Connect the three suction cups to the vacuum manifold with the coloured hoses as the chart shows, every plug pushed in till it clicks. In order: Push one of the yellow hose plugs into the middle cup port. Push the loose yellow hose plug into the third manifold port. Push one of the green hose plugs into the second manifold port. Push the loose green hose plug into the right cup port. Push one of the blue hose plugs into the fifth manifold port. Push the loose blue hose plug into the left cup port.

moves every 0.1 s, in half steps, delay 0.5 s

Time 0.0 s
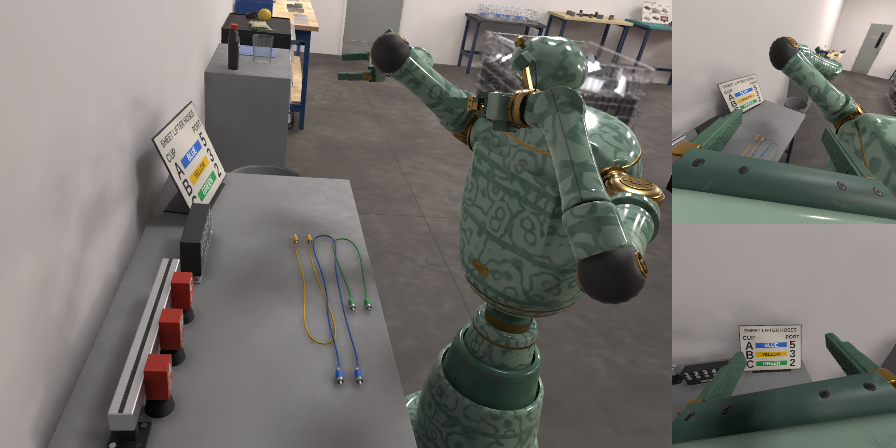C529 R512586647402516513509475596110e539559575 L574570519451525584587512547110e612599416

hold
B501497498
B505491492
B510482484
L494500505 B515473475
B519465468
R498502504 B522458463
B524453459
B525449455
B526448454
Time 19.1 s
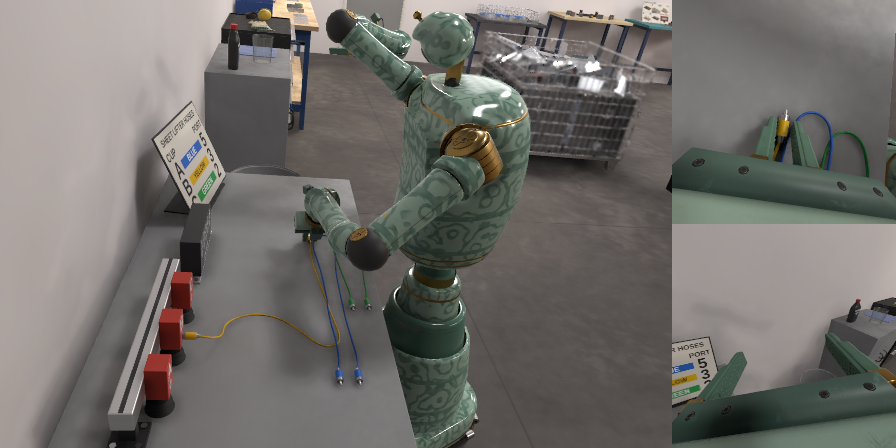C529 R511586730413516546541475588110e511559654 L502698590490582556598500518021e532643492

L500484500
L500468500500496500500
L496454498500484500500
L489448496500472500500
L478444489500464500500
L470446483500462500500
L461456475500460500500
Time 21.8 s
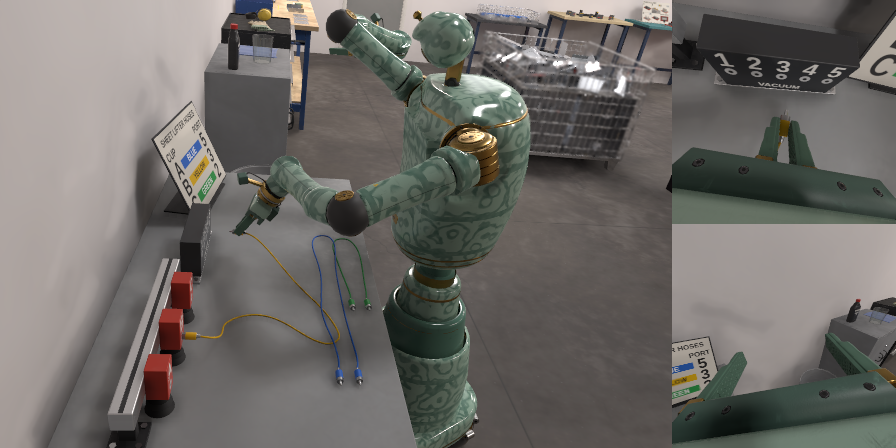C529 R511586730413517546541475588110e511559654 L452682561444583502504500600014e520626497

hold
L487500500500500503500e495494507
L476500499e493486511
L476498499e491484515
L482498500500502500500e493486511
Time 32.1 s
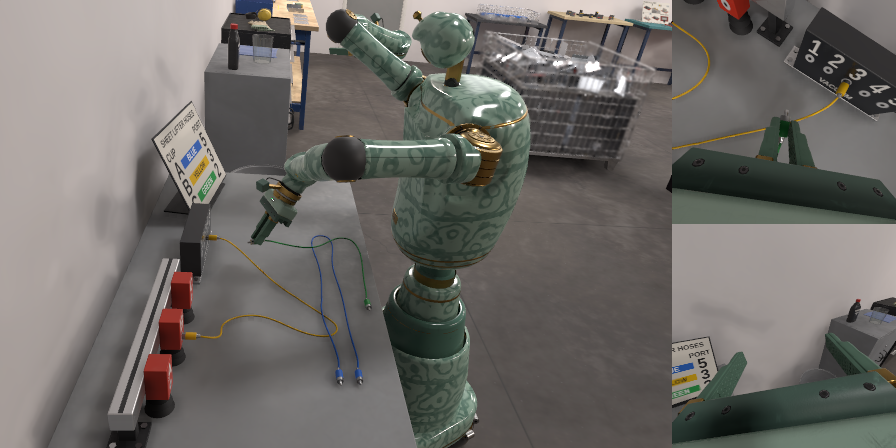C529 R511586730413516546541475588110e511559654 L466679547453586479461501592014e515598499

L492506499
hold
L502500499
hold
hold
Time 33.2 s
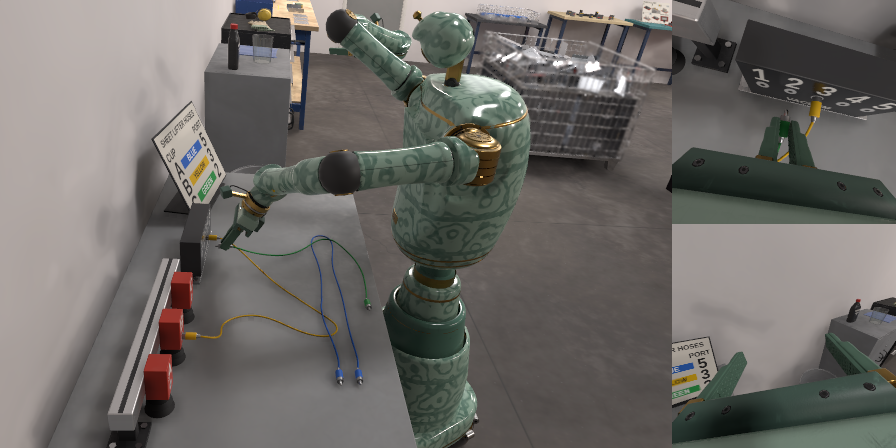C529 R511586730413516546541475588110e511559654 L446686549448585495491500600014e514606501

L487500500
L487500497
L485500497
L482500497
L482500497
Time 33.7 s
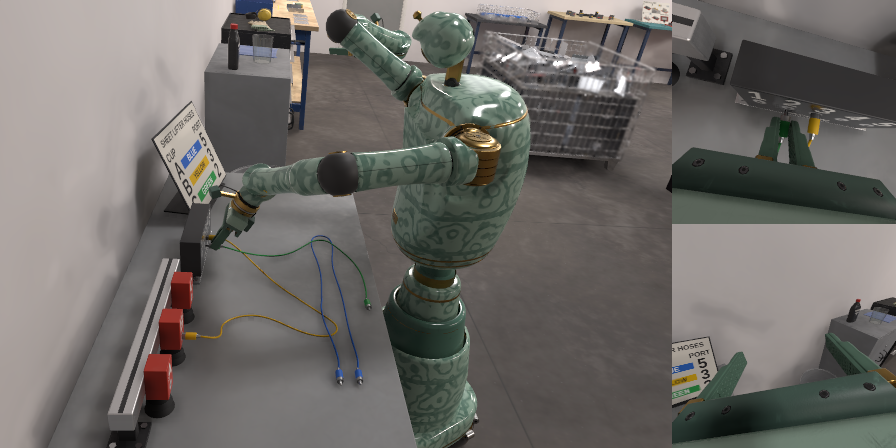C529 R511586730413516546541475588110e511559654 L440686548449586496492499600014e513607503

L482500497
hold
hold
L497500497
L504500499
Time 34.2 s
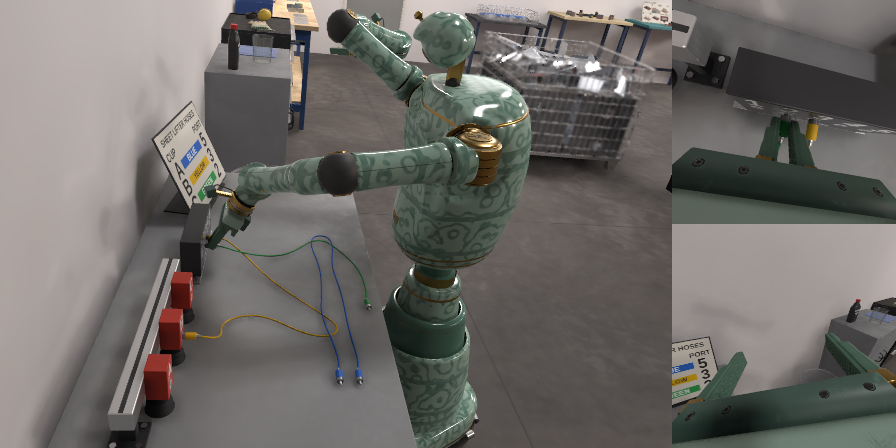C529 R512586730412516546541475588110e511559654 L438686549450586497492499600014e513608505

L507500499
hold
hold
hold
L504500499499500498517
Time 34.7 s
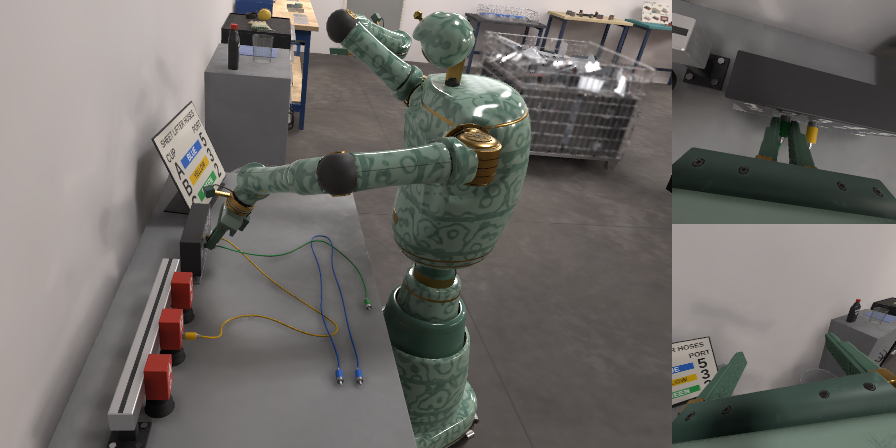C529 R511586730413516546541475588110e511559654 L438686549449586497492499600014e513608505

hold
L504498499
hold
hold
hold
L514482501
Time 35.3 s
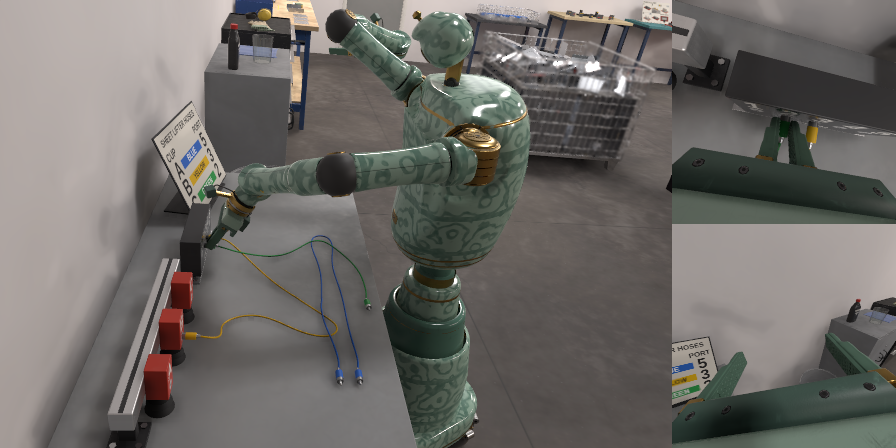C529 R511586730413517546541475588110e511559654 L438686548448586496492499600025e513608504

L530464502500496500500
L547452498500484500500
L561454492500470500500
L571464489500464500500e506456488
L577474484500460500500e507458489
L583486479500460500500
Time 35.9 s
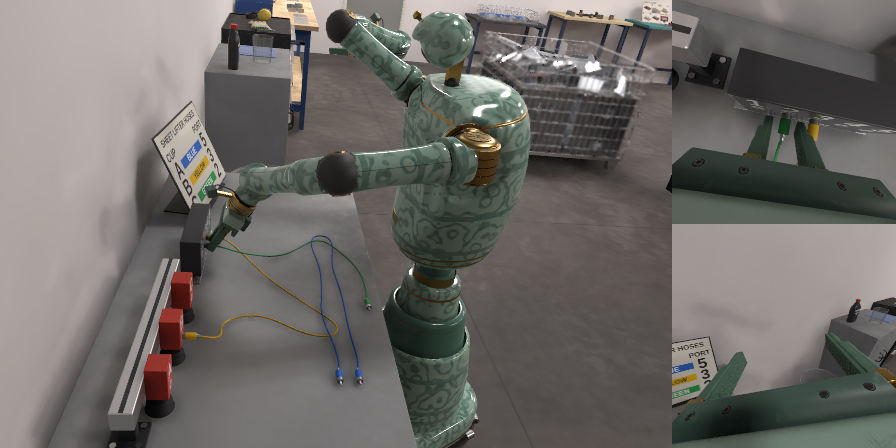C529 R511586730413517546541475588110e511559654 L439685548449586496492500600031e513607504

L585494477500460497500
L585502477500460497500
L584502476499460498500
L586502476499460498500
L586500476499460498500
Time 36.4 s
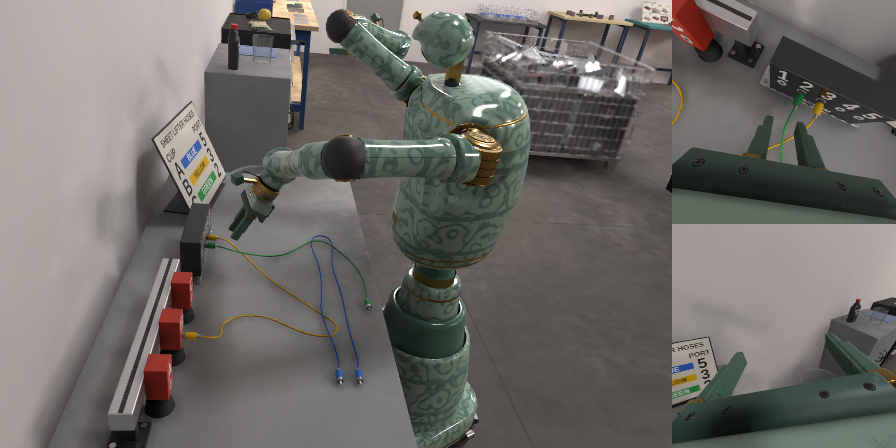C529 R511586730413516546541475588110e511559654 L455675546451585484468499595031e515596499

L588502478500460500500
L586502479500460500500
L588502478500460497500
L588502478500460497500
L588502478499458498500
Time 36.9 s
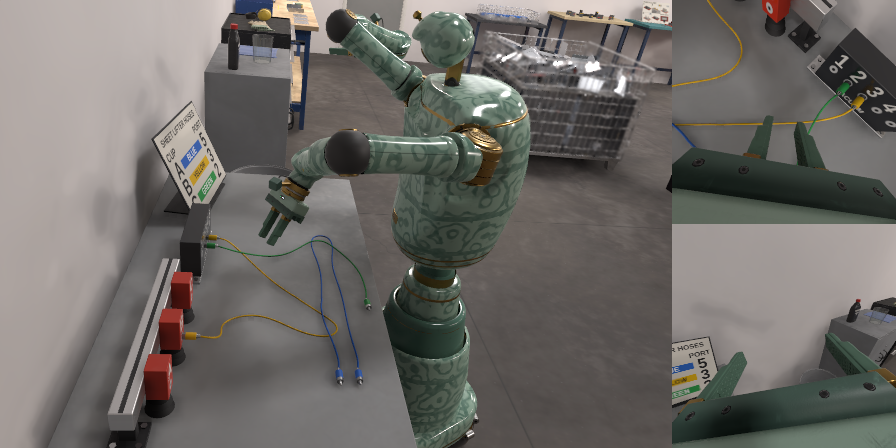C529 R511586730413516546541475588110e511559654 L479674540461586467435499576031e516593497

L589504479499458498500
L589506479499460498500e501516494
L587510481500460500500
L584518480500460500500
L583528481500460497500
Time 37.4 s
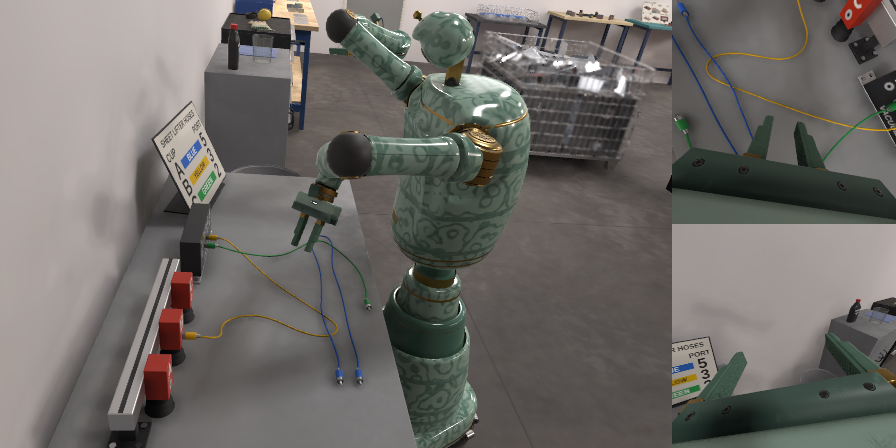C529 R511586730413516546541475588110e511559654 L499674535473586457414499552031e517594495

L579536482500460497500
L574542486500462500500
L562540488500466500500
L548534489502474499500
L526520494500484497500
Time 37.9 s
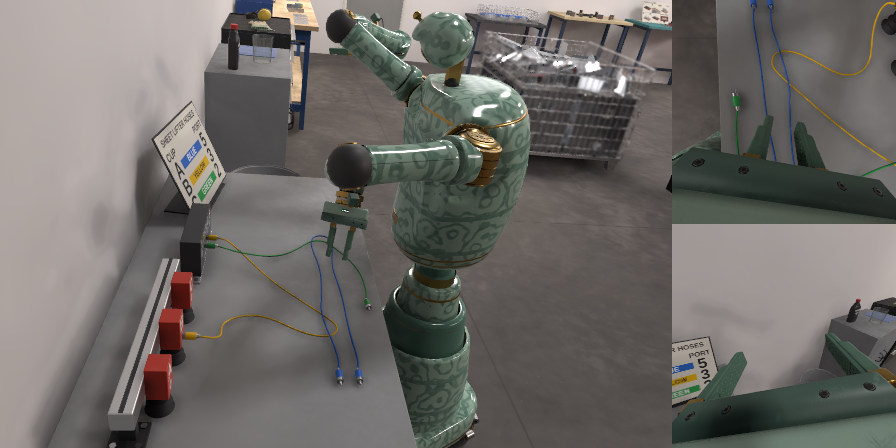C529 R511586730413516546541475588110e511559654 L521677530490586450402499518031e517600493

L510508500
L501500502500500500500
hold
hold
L502516480
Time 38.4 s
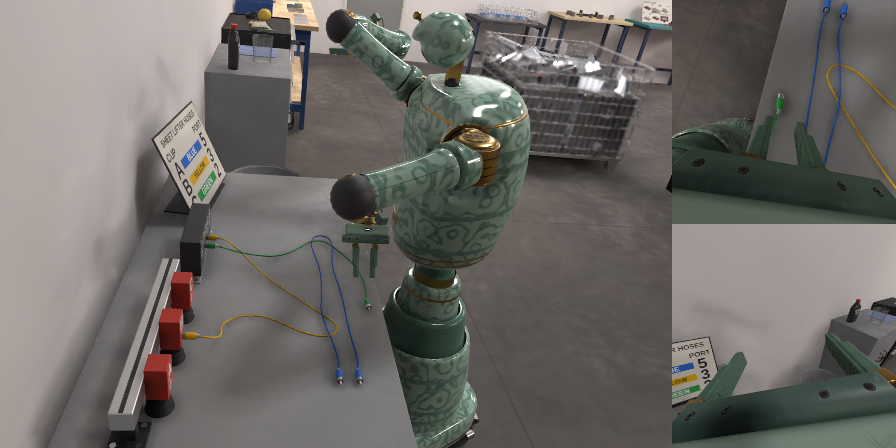C529 R511586730412516546541475588110e511559654 L538686527506586449401499487031e521614489

L504532461500498500500
L506544454
L507544461
L504534473
L503522485
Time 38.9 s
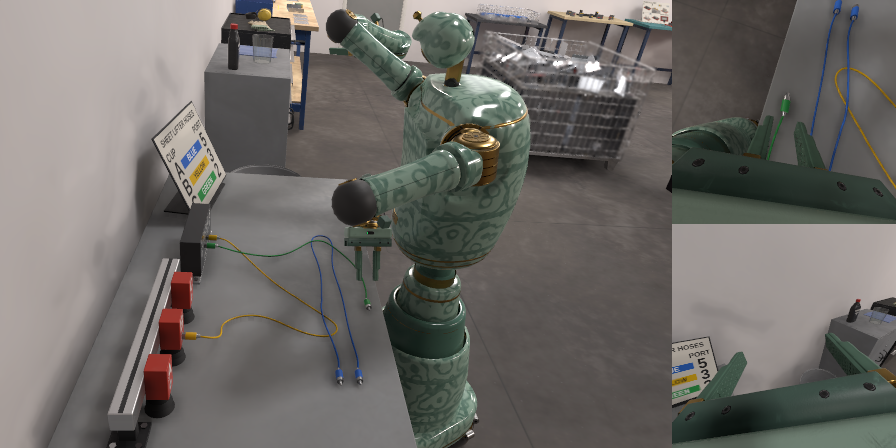C529 R511586730413516546541475588110e511559654 L540687526508586449401500485031e521615488

L502510493
hold
hold
L501498502500500500469
hold
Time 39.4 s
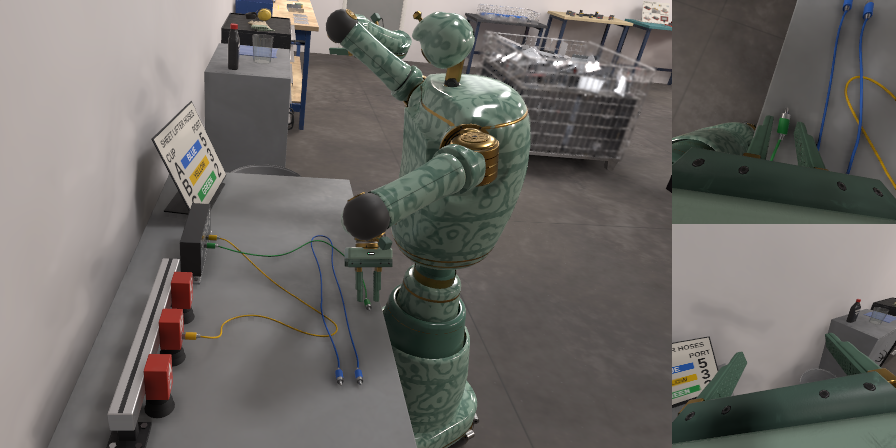C529 R511586730412516546541475588110e511559654 L541697517509586449401500484031e527619481

L500500500
hold
hold
L500500500
hold
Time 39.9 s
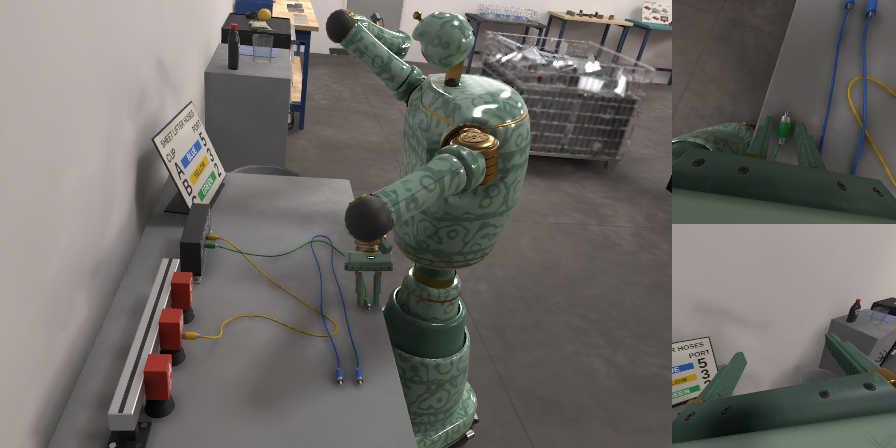C529 R511586730413516546541475588110e511559654 L541699516509586449401500484017e528619480

hold
L494484499
L489468499500504500500
L479450496500516500500
L469442494498528501500
L456440490498536501500
L442448486498538501500
L431460482500540500500
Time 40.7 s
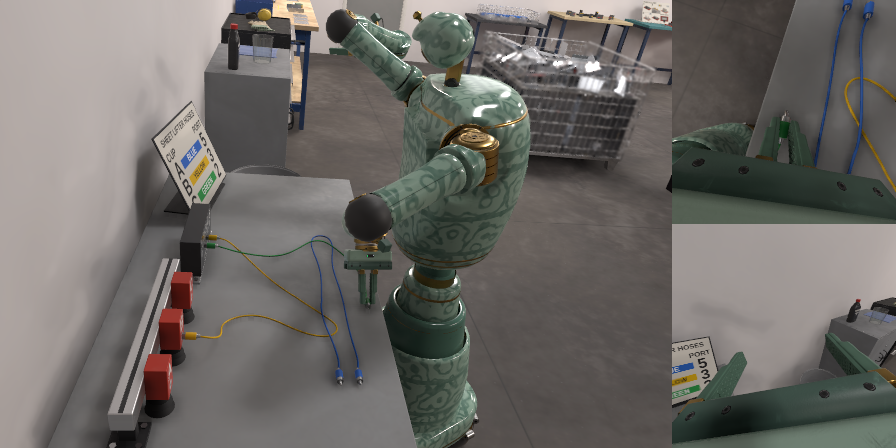C529 R511586730413516546541475588110e511559654 L540696516508586449401500484014e528619480

L425474478500540500500e514444486
L423484475498540501500
L421490476498538501500
L421494476498538501500
L421494476498540501500
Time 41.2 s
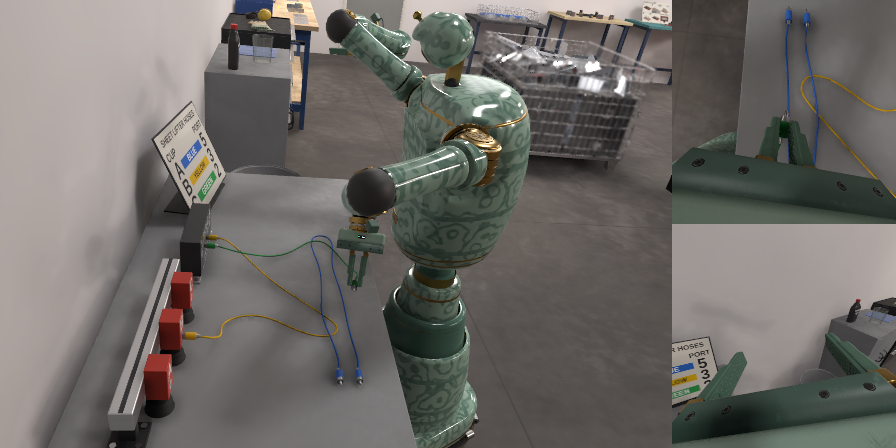C529 R511586730413516546541475588110e511559654 L529683514494586449401500512014e527604478

L421494476498540501500
L421494476501540502500
L420494478501540502500
L421494476501540502500e523492481
L423496478501540502500
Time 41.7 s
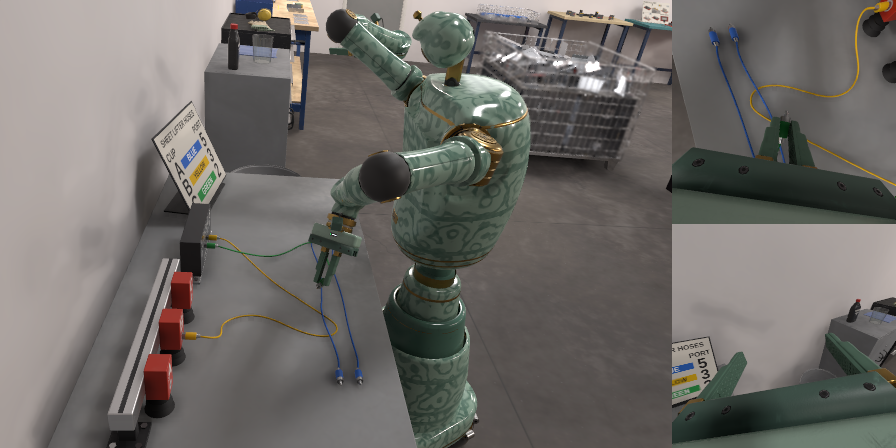C529 R511586730413516546541475588110e511559654 L509680507477586454411500546014e532594474

L422496481501540502500e519508485
L424498479498538501500e516520485
L422500481500538503500
L424508482501540502500
L423512488501540502500
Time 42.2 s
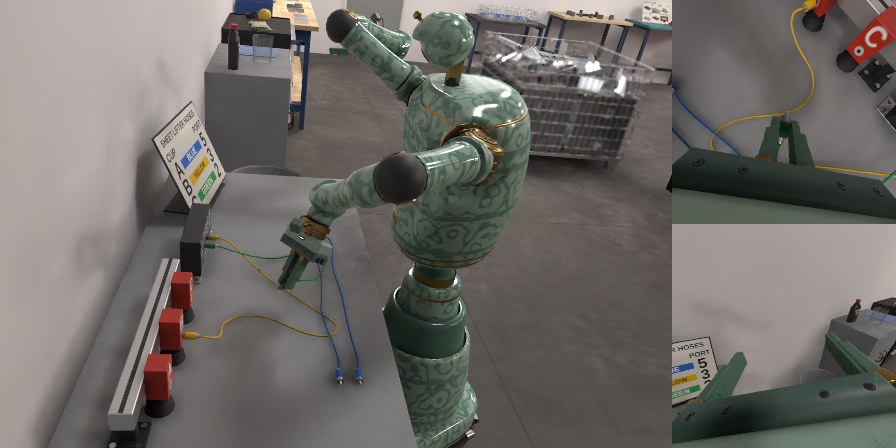C529 R511586730412516546541475588110e511559654 L488679501462586466433500574014e538591468

L426520491500540500500e489530506
L428524494500538500500
L437528495501530502500
L449526498501520502500
L472518500501510502500
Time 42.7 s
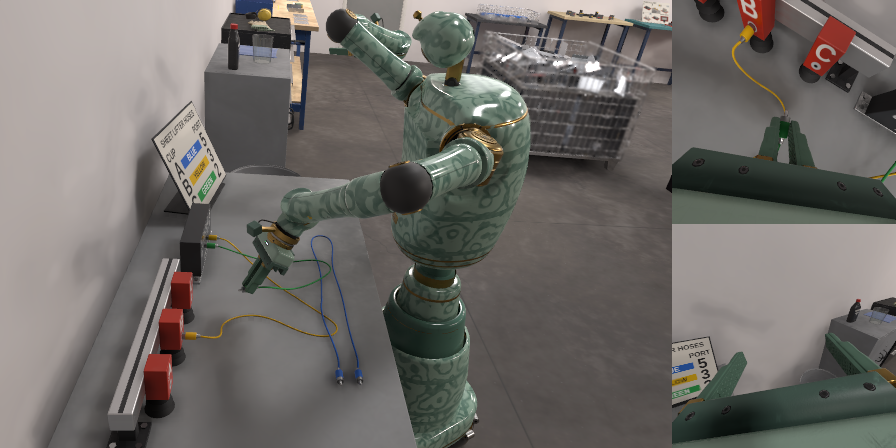C529 R511586730412516546541475588110e511559654 L467680496452586481463500593014e541595466

hold
hold
L501500502500500500500
L498500501
L487496500500502500500
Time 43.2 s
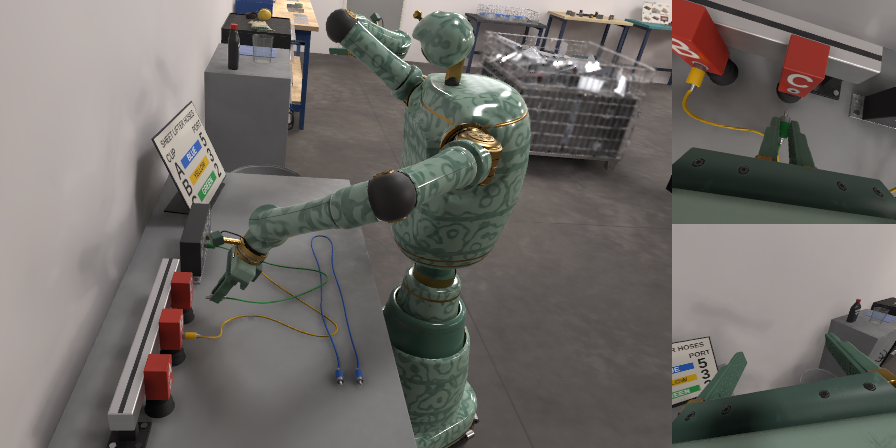C529 R511586730413517546541475588110e511559654 L451686494449586495489500599014e535601470

L479492499499504498500
L476494499
L480496498
L484498500
L487498500
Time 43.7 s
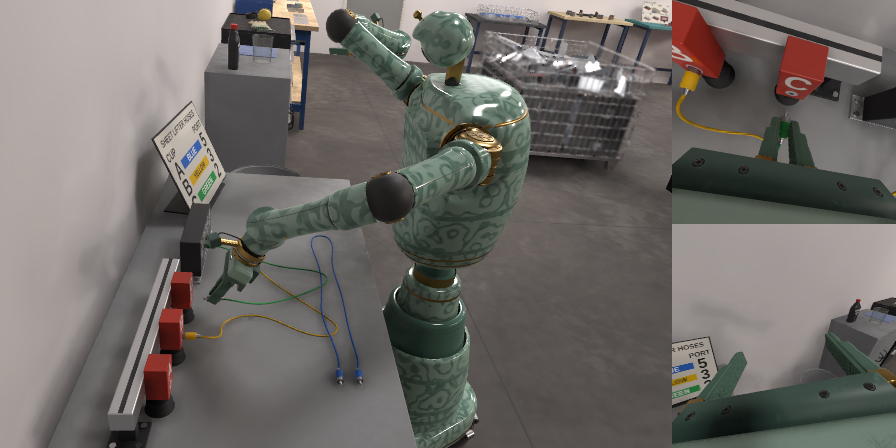C529 R511586730413516546541475588110e511559654 L449686494448586495490499600014e534602471

L487500500
L487500500
L486498499
L483498498
L483498498
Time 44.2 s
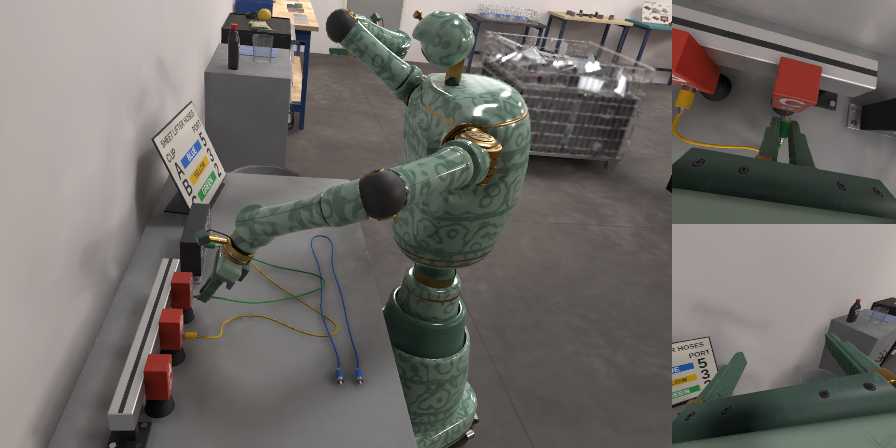C529 R511586730413516546541475588110e511559654 L445686494449586496491500600014e531603473

L483500498
L486498499
hold
L497498500
L506498501
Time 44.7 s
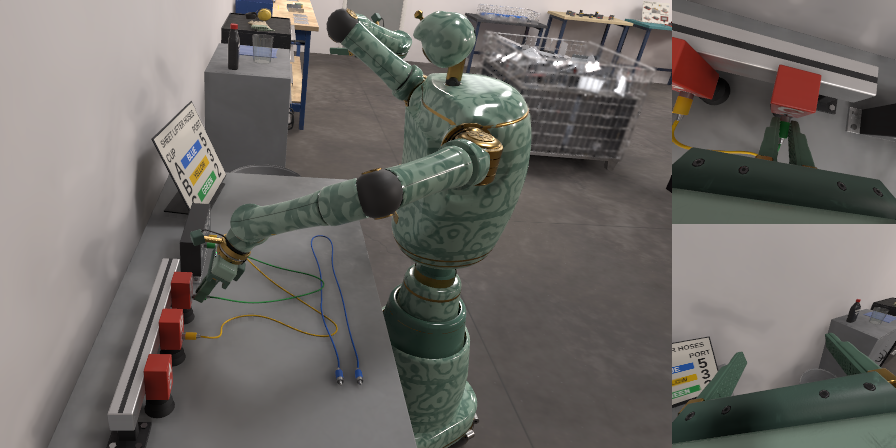C529 R511586730412516546541475588110e511559654 L443686494450587496491500600014e530603475

L507498502
L507498502
hold
hold
L506498501500502500517
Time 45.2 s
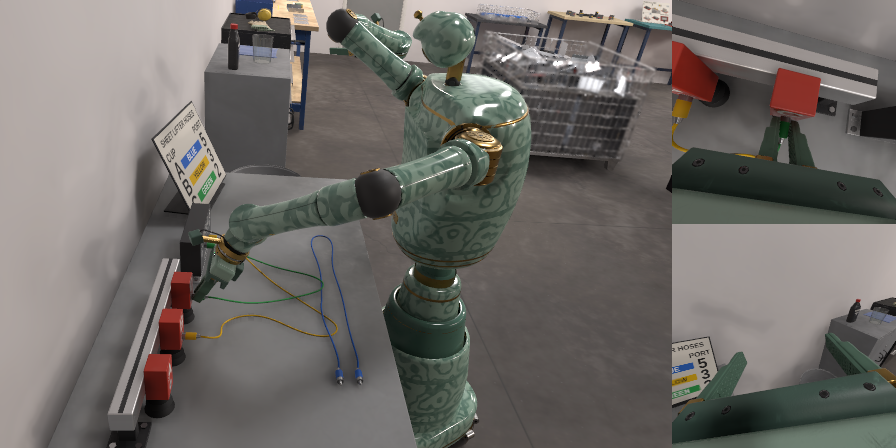C529 R511586730413516546541475588110e511559654 L442686494450586495491500600014e529604476

hold
hold
hold
hold
hold
hold
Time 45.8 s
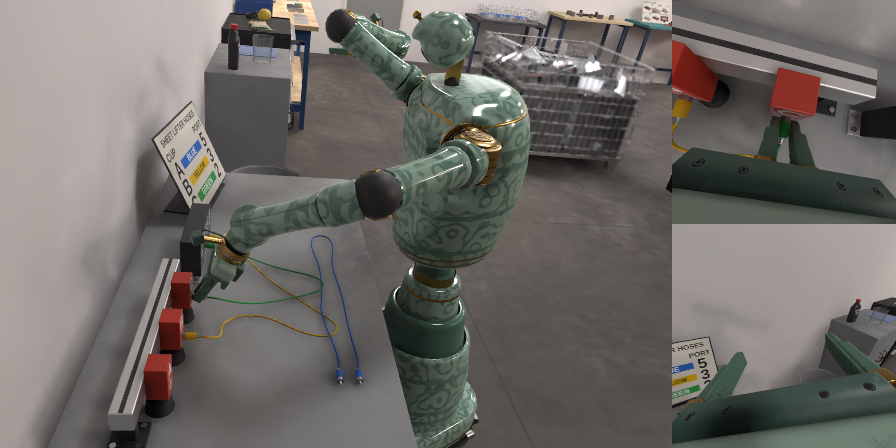C529 R511586730413516546541475588110e511559654 L442686494448586496492500600031e530603475

L514482501500498500500e506480492
L528464500500496500500
L542454497500484500500
L549458491500470500500
L554466484500462500500
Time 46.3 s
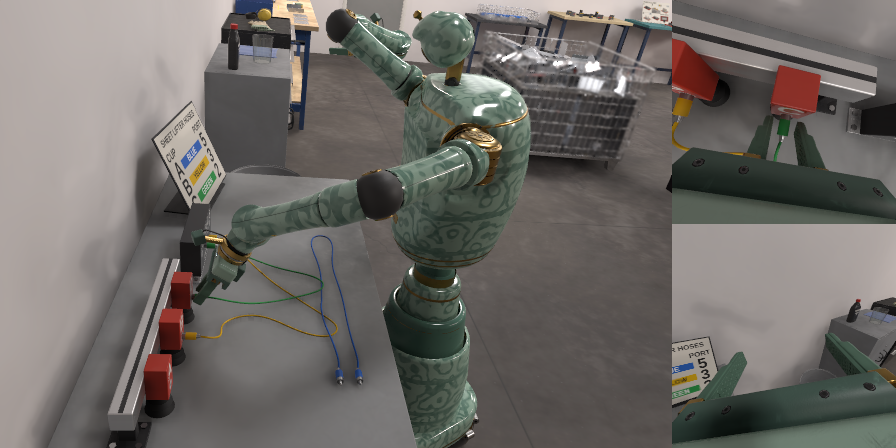C529 R511586730413516546541475588110e511559654 L443686494449586496492500600031e530603475

L559474480498460501500
L564482477498460501500
L565490473498460501500
L566496470500460500500
L567500468499460498500e521492485
